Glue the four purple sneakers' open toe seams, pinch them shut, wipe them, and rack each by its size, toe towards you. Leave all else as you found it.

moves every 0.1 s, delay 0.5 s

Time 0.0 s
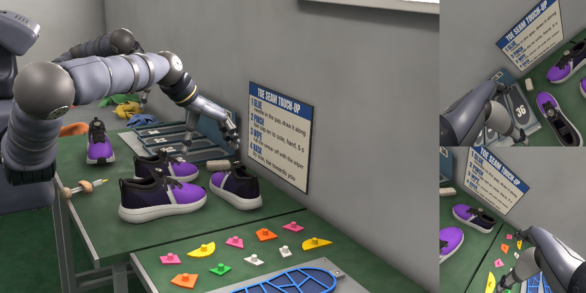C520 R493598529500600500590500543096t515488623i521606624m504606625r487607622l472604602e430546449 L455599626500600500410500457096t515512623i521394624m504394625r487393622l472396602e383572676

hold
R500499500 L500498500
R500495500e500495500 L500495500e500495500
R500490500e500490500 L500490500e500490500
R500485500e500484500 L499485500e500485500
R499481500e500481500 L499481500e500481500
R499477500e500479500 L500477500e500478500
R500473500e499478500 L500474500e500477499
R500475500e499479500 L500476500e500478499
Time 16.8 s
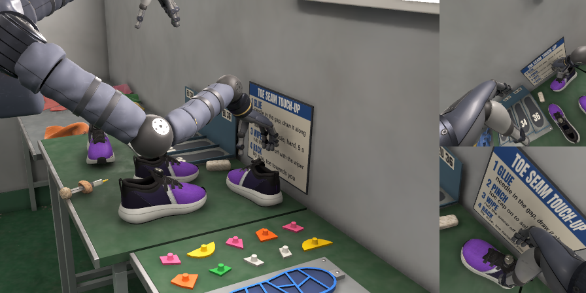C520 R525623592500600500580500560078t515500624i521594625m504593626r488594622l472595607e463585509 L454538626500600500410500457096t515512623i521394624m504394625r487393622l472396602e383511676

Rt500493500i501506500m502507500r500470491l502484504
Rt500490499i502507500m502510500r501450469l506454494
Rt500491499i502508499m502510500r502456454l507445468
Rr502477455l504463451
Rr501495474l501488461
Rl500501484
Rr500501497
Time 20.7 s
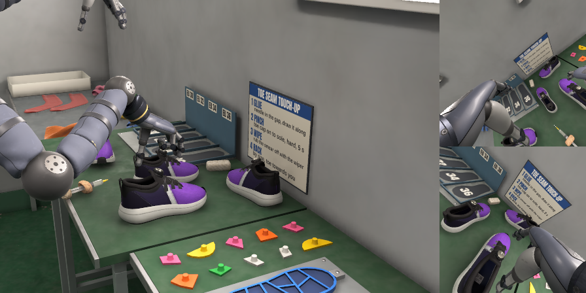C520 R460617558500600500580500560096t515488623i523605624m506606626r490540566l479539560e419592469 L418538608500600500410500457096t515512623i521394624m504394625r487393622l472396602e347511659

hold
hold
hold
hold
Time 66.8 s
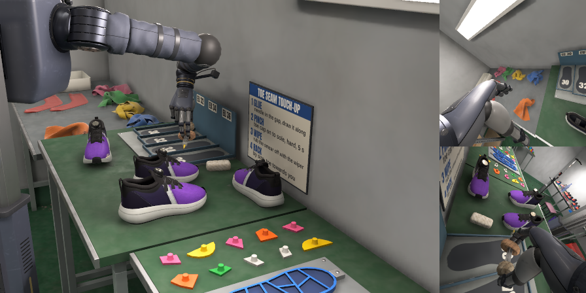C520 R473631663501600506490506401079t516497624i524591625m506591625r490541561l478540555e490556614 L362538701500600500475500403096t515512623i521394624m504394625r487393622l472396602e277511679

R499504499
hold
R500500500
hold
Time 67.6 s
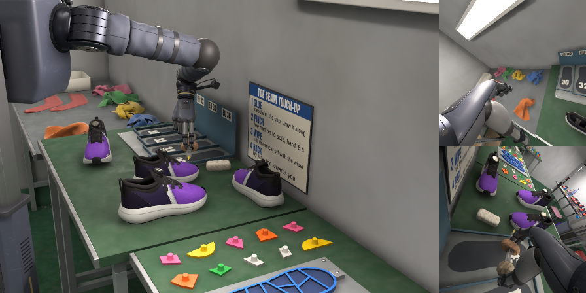C520 R475639661501600506496506400079t516497624i524591625m506591625r490541561l478540555e489559614 L362538701500600500474500403096t515512623i521394624m504394625r487393622l472396602e277511680

R502503490
R502504488r500500498l500500499
R501504488
R500502490t501508501
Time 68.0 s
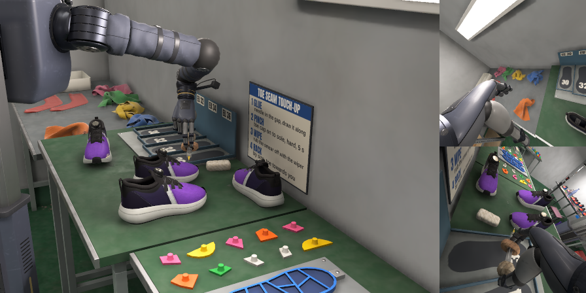C520 R475639661501600506496506400079t515497624i524591625m506591625r490541561l479540556e489559614 L362538701500600500474500403096t515512623i521394624m504394625r487393622l472396602e277511680

R499501494l500501499
R500500496
hold
hold
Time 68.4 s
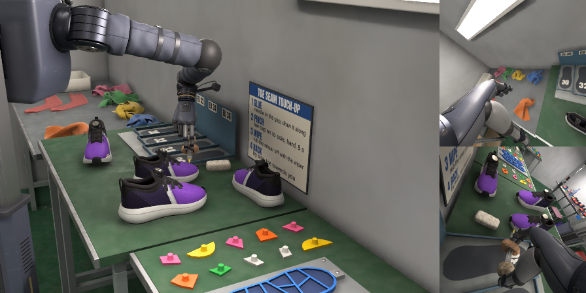C520 R475641657501600506496506400078t515497624i524590625m506591625r490541560l479540554e490559612 L362538701500600500474500403096t515512623i521394624m504394625r487393622l472396602e277511680

hold
R499499499t500512501i500495501m500495500r500501499
Rt500514501i500494501m500494500l500500499
Rr500501498l500500498
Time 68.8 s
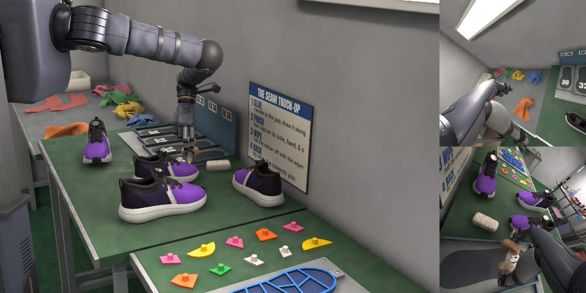C520 R475641654501600506496506400078t515497624i524590625m506591625r490541559l478541553e491559609 L362538701500600500475500403096t515512623i521394624m504394625r487393622l472396602e277511680

R500500499l500501498
Rr499501498
hold
hold
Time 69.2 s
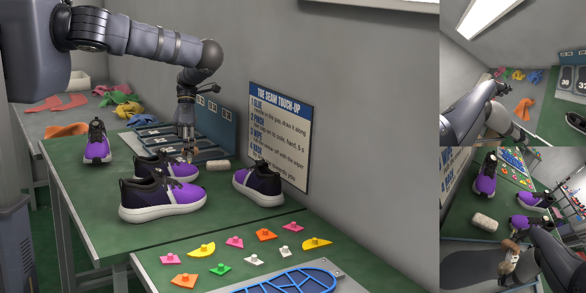C520 R475641654501600506496506400078t515498624i524590625m506591625r490542559l478541553e491559609 L362538701500600500475500403096t515512623i521394624m504394625r487393622l472396602e277511680

Rt501510501
R500499499t501509501i500495500m499495500
hold
Rt500508501i500496500m500496500
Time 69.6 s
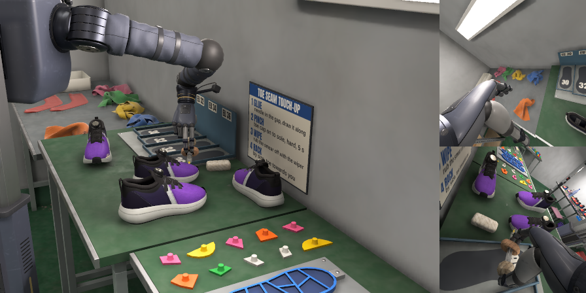C520 R475641653501600506496506400077t515498624i524590626m506591626r490543556l478542551e491559609 L362538701500600500475500403096t515512623i521394624m504394625r487393622l472396602e277511680

Rr500500501l501499501
hold
Rt500510501r500499501
R498500499t500513501i499494500m500494499
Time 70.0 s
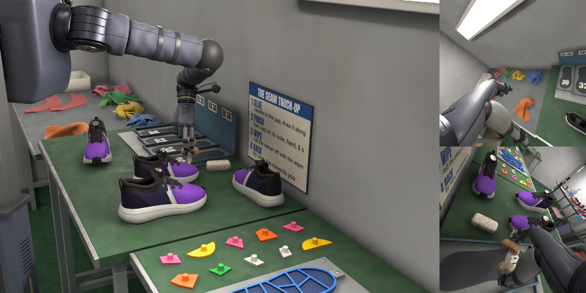C520 R475641653501600506496506400078t515498624i524590625m506591626r490543556l478542551e491559608 L362538701500600500474500403096t515512623i521394624m504394625r487393622l472396602e277511680

R497500499t500514501r500500499l500500499
R498500499
Rt501514501l500501499
Rr500501499
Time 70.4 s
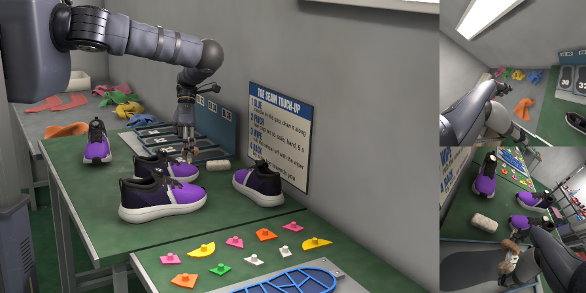C520 R475641653501600506496506400078t515497624i524590625m506591626r490543557l478541552e491559608 L362538701500600500474500403096t515512623i521394624m504394625r487393622l472396602e277511680

hold
Rt500512501
R499500500t500511501m499495500
R498500499t500510501i500495500
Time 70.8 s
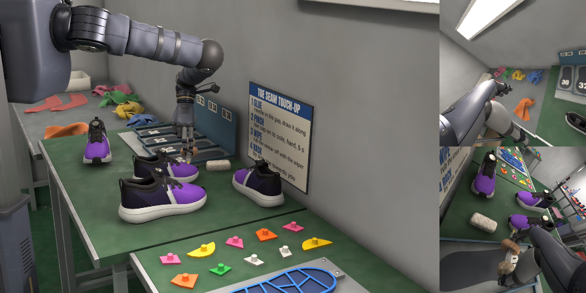C520 R475641653501600506496506400077t515498624i524590625m506590625r490542556l478541551e491559608 L362538701500600500474500403096t515512623i521394624m504394625r487393622l472396602e277511680

Rt500509501m500496500
Rt500508501i500496500r500500501
Rl501499501
Rr500499501
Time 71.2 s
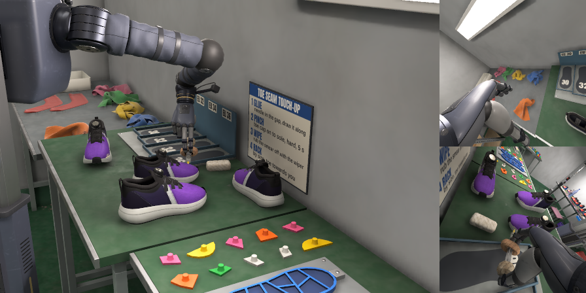C520 R475641653501600506496506400077t515498624i524590625m506591625r490543556l478542551e491559608 L362538701500600500474500403096t515512623i521394624m504394625r487393622l472396602e277511680

Rt500510501r500499501
R501499500t500514501i500494501m500494500
R502499499r500501499
Ri500493500l500501499
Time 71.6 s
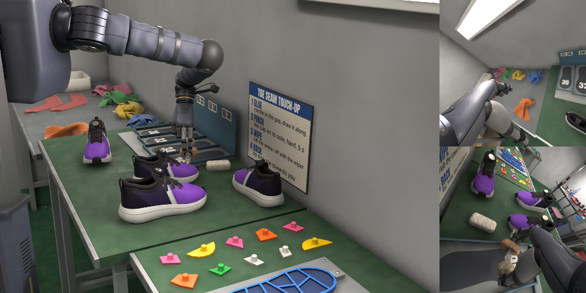C520 R474641653501600506496506400078t515498624i524590625m506591625r490543556l478542551e491559608 L362538701500600500474500403096t515512623i521394624m504394625r487393622l472396602e277511680

Rm500493499
hold
hold
R499500500
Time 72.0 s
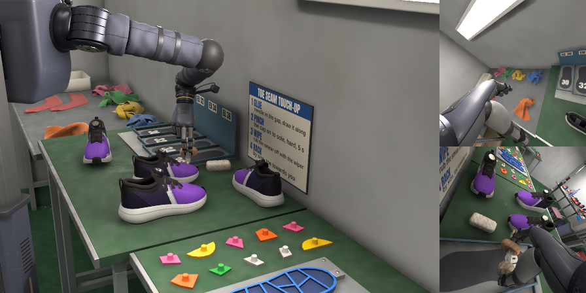C520 R474641653501600506496506400077t515498624i524590625m506591625r490542557l479541552e491559608 L362538701500600500475500403096t515512623i521394624m504394625r487393622l472396602e277511680

R499501500t501511501i499495501m500495500
Rt501510501m500496500
Rt500509501i499496500
Rt500508501
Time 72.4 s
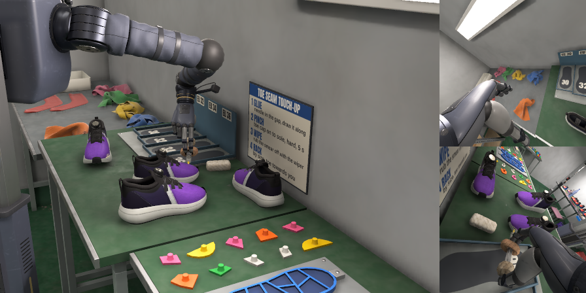C520 R475641653501600506496506400077t515498624i524589625m506590625r490543556l478542551e492559608 L362538701500600500474500403096t515512623i521394624m504394625r487393622l472396602e277511680

Ri500496500l500499501
Rt500508501m500496500r500499501
Rm500497500
Rl501500501
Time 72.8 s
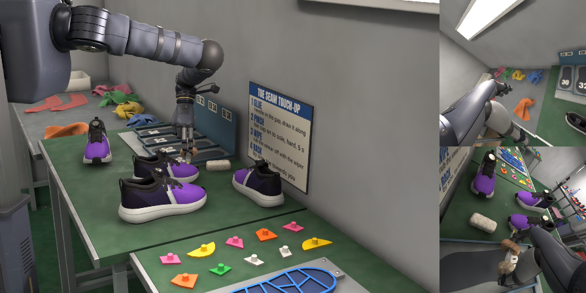C520 R474641653501600506496506400077t516498624i524590626m506590625r490543556l478542551e492559608 L362538701500600500474500403096t515512623i521394624m504394625r487393622l472396602e277511680

Rt500509501m500496500r500500501
R500499499t500513501i499494500m500494499
R501499498t500514501i499493500r500501499l500500499
hold
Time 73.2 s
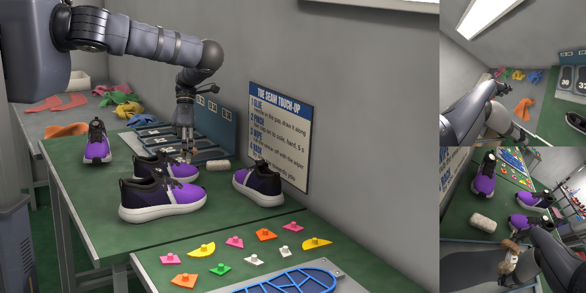C520 R474641653501600506496506400077t516498624i524590625m506590625r490543557l478541552e492559608 L362538701500600500474500403096t515512623i521394624m504394625r487393622l472396602e277511680

Rl500501499
hold
hold
Rt500512501i500495500r499500499
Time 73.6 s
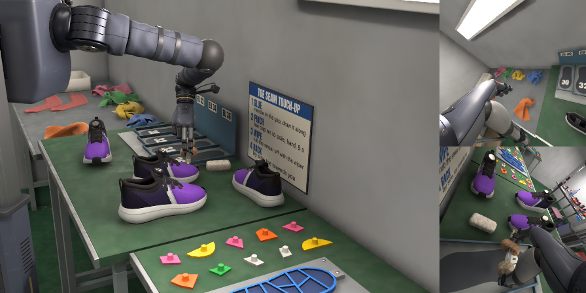C520 R474641652501600506496506400077t515498624i524590625m506590625r490542558l479541552e492559608 L362538701500600500475500403096t515512623i521394624m504394625r487393622l472396602e277511680

R501500499t500510501m500496500
Rt500509501i500496500
hold
Rt500508501l500499500
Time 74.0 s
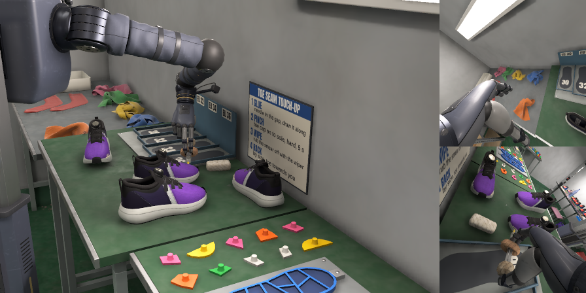C520 R475641652501600506496506400077t515498624i524589625m506590625r490543557l478542551e492559608 L362538701500600500475500403096t515512623i521394624m504394625r487393622l472396602e277511680

Rm500496500r500500501
Rt500509501l501499501
Rt500514501i500494501m499494500
R501500499l501500500
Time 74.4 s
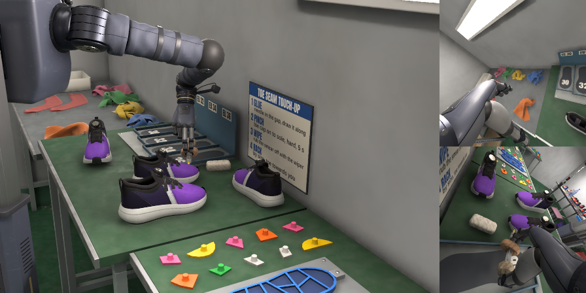C520 R475641652501600506496506400077t515498624i524590625m506590625r489543556l478542551e492559607 L362538701500600500474500403096t515512623i521394624m504394625r487393622l472396602e277511680

Ri500493501r500500499l500501499
Rm500493500
hold
hold
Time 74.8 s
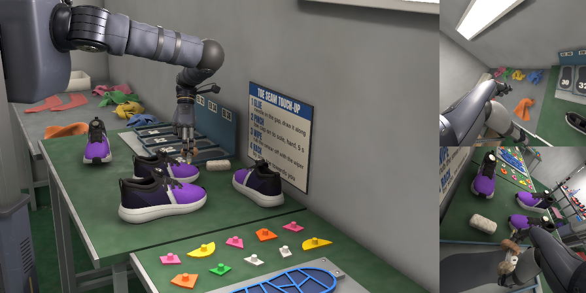C520 R475641652501600506496506400077t515498624i524590625m506590625r490543557l478541552e492559607 L362538701500600500474500403096t515512623i521394624m504394625r487393622l472396602e277511680

Rt500512501i499494500m500495500
R499499499t500510501i499495500
hold
Rt501509501i500496500m500496499
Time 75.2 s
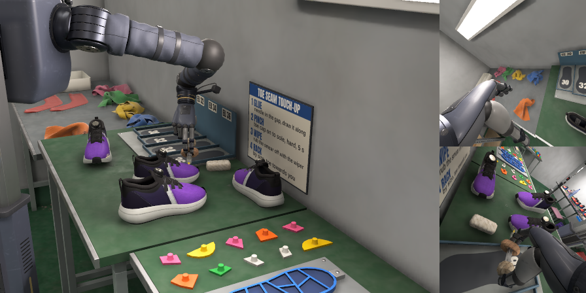C520 R475641652501600506496506400077t515498624i524589626m506590626r490543556l478542551e492559607 L362538701500600500474500403096t515512623i521394624m504394625r487393622l472396602e277511680

Rt501508501
Rr500500501l501499501
Rt500510501
R498500500t500514501i499494500m500494500
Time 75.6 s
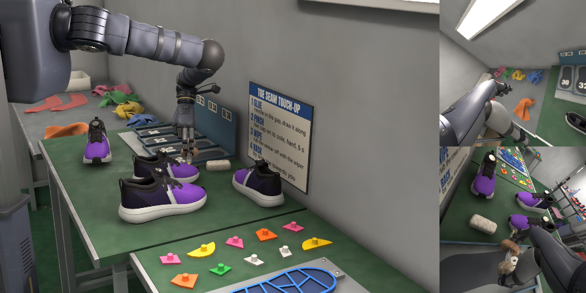C520 R475641652501600506496506400077t515498624i524589626m506590626r490543556l478542551e492559607 L362538701500600500474500403096t515512623i521394624m504394625r487393622l472396602e277511680

R497500499i499493500r500500499
R497500499l500501499
Rt500514501
hold
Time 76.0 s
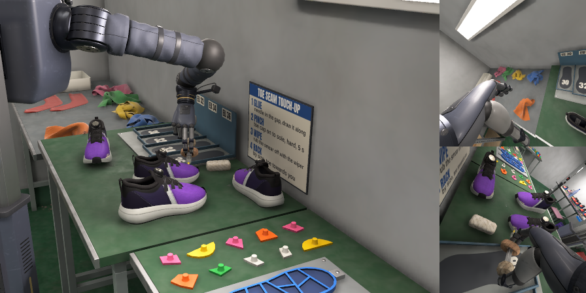C520 R475641651501600506496506400077t516498624i524590625m506590625r490543557l478541551e492558607 L362538701500600500474500403096t515512623i521394624m504394625r487393622l472396602e277511680

hold
Rt500512501i500495500
R499500500t500511501m500495500
Rt500510501i500496500m500496500
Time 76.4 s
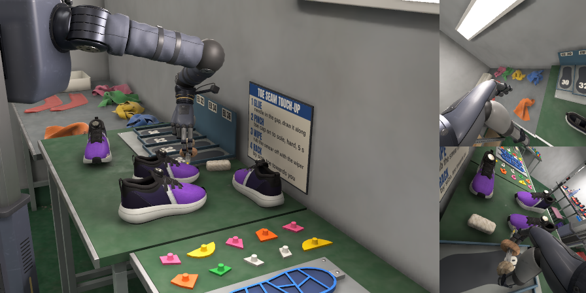C520 R474641651501600506496506400077t515498624i524589625m506590625r490543557l478541551e492559607 L362538701500600500474500403096t515512623i521394624m504394625r487393622l472396602e277511680

Rt500509501
Rt500508501
Rm500496500r500500501l501500501
Rt500510501l501499501
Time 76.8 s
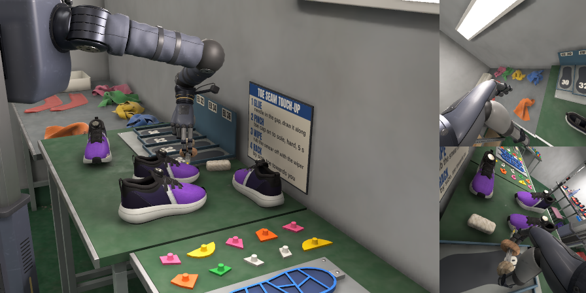C520 R474641651501600506496506400077t515498624i524589625m506590625r490543556l478542551e492559607 L362538701500600500474500403096t515512623i521394624m504394625r487393622l472396602e277511680

R500500499t500514501i500494500m500494499
R501500499t501515501i500493500m500493499r500500499
Rl500501499
hold
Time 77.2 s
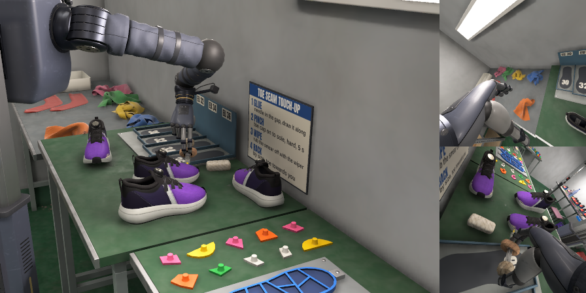C520 R474641651501600506496506400077t515498624i524590625m506590626r490543556l478542551e492559607 L362538701500600500474500403096t515512623i521394624m504394625r487393622l472396602e277511680

hold
R499500499t500512501i499495501m500495500
R499501499t500511501m500496500
Rt500510501i499496500
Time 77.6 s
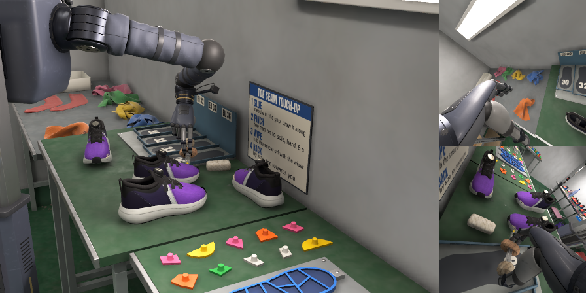C520 R474641651501600506496506400076t515498624i524589625m506590625r490543557l479541552e492559607 L362538701500600500474500403096t515512623i521394624m504394625r487393622l472396602e277511680

Rt500509501m500496500
Rt500508501i500496500
Rr500500501l500499501
Rt500509501
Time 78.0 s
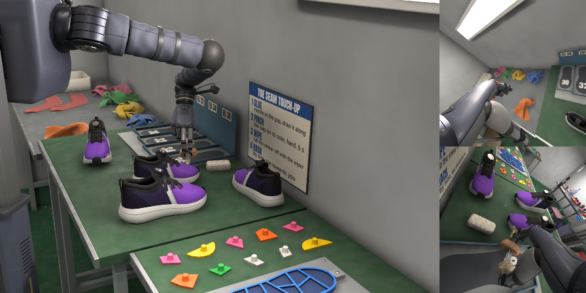C520 R474641651501600506496506400076t515498624i524589625m506590625r490543556l478542551e492559607 L362538701500600500475500403096t515512623i521394624m504394625r487393622l472396602e277511680

R498499500t500514501i500493500m500494499
R496499499r500500499
Rm500493499l501501499
Rt501515501m500494500
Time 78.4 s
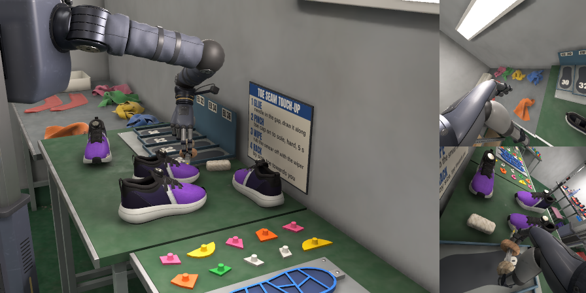C520 R474642651501600506496506400077t515498624i524590625m506590626r490543556l478542551e492559607 L362538701500600500474500403096t515512623i521394624m504394625r487393622l472396602e277511680

hold
hold
R499500500t501512501i499495501m500495500
R498501500t501511501
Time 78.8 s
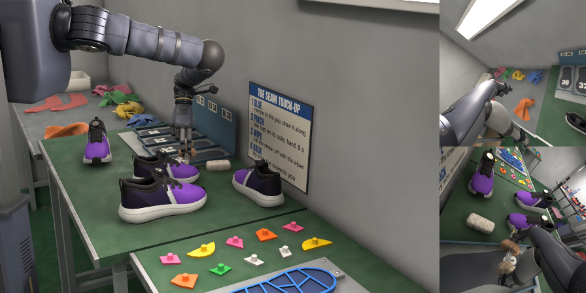C520 R473641651501600506496506400076t515498624i524589625m506590625r490543557l478541552e492559607 L362538701500600500474500403096t515512623i521394624m504394625r487393622l472396602e277511680

Rt501509501i499496500m500496500
R499500499t500508501
Rl500500501
Rt500508501m500497500r500500501
